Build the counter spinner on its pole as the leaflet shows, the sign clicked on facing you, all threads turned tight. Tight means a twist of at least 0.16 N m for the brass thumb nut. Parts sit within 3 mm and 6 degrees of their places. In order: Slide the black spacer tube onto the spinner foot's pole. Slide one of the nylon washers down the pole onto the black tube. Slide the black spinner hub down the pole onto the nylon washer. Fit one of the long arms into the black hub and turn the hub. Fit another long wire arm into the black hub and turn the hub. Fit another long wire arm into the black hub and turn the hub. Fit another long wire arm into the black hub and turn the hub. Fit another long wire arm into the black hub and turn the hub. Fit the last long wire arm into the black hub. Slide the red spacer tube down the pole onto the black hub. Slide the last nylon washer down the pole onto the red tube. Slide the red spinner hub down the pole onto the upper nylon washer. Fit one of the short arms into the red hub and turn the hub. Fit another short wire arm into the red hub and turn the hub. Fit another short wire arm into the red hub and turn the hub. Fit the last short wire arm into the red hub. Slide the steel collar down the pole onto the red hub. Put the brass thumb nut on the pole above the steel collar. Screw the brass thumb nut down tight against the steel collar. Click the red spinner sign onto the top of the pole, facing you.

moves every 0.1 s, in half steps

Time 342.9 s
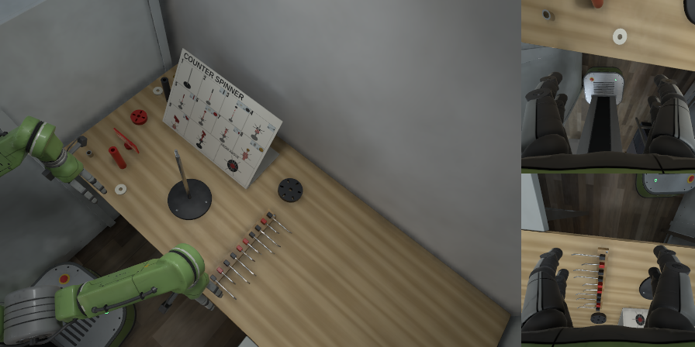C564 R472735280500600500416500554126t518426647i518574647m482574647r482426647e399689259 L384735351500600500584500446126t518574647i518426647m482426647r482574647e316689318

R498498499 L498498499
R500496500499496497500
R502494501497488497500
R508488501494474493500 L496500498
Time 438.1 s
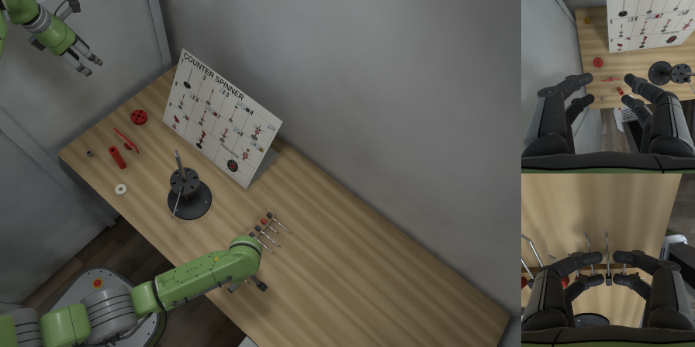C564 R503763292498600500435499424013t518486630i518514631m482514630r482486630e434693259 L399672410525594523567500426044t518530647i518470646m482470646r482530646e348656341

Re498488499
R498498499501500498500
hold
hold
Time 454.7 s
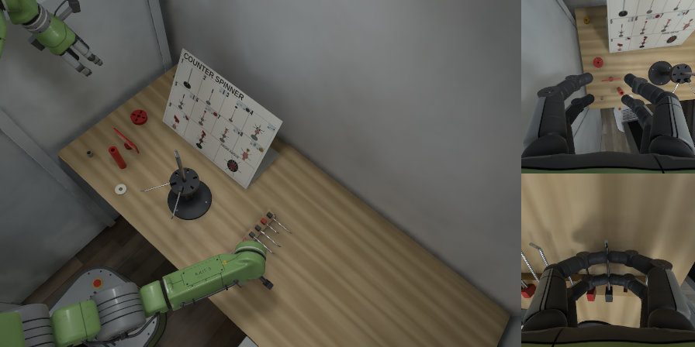C564 R509771297501600509435508425000t518492630i518507631m482507630r482493631e438694260 L399672410525594523567500426044t518530647i518470646m482470646r482530646e348656341

Ri500492495m500493495r500509495
Rt500505497m500492495
R498494499t500505496i500490494m500491494r500510494
R498488499
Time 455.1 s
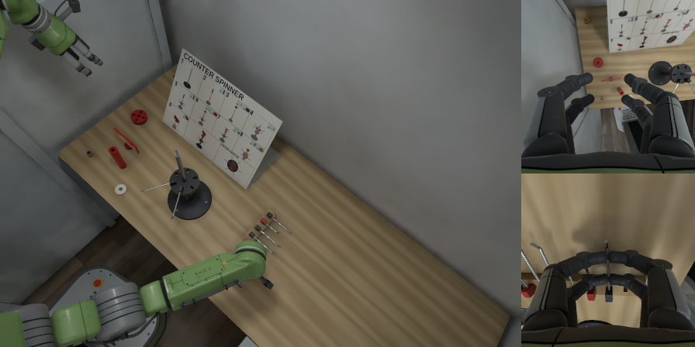C564 R509770297501600509435508425000t518492630i518507631m482507630r482493631e438694260 L399672410525594523567500426044t518530647i518470646m482470646r482530646e348656341

R498476499t500506495i500489492m500490493r500512493
R498460499
R498450499t500507495i500487492m500488492r500513492
R498456499
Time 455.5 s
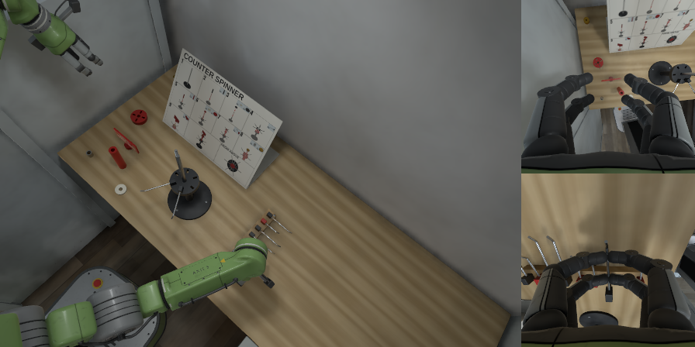C564 R509762297502600509435508425000t518492630i518507631m482507630r482493631e437693260 L399672410525594523567500426044t518530647i518470646m482470646r482530646e348656341

R498470499t500508495i500486491m500487491r500515491
Rt500509494i500485490m500486490r500515490e503486499
R498496499
Rt500510493i500484488m500484489r500517489
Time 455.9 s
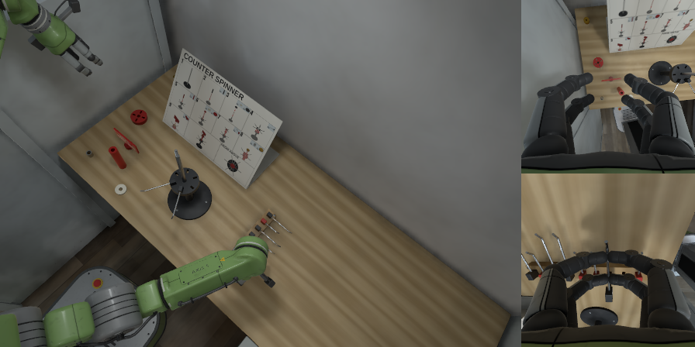C564 R509760297501600509435508425000t518493630i518507631m482507630r482493631e437691260 L399672410525594523567500426044t518530647i518470646m482470646r482530646e348656341

hold
Rt500511493i500482488m500483488r500518488
B500499500
B505493500
B513481500
R503502499502500501500 B522467500
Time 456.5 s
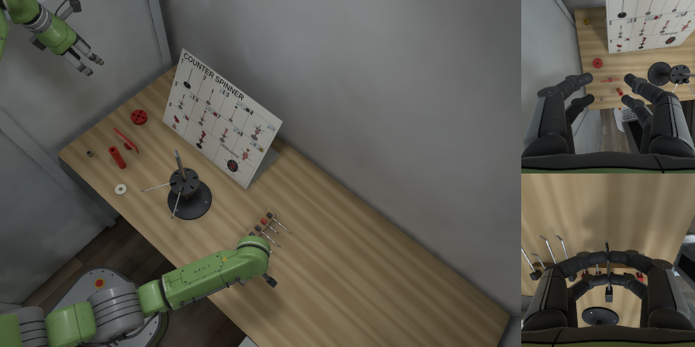C564 R510759297502600509435508425000t518493630i518507631m482507630r482493631e441691260 L400672410525594523567500426044t518530647i518470646m482470646r482530646e353656342

B528458500
B531455500
B530457500
B525464500
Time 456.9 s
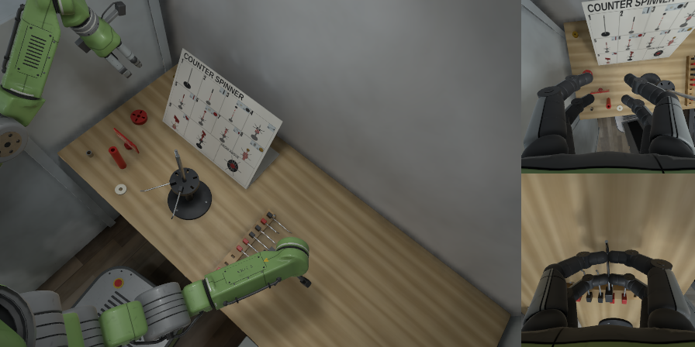C564 R536761298500600510435508425000t518493630i518507631m482507630r482493631e464691261 L427673411524594523567501426044t518530647i518470646m482470646r482530646e375656342

B516476500
B506490500
hold
hold
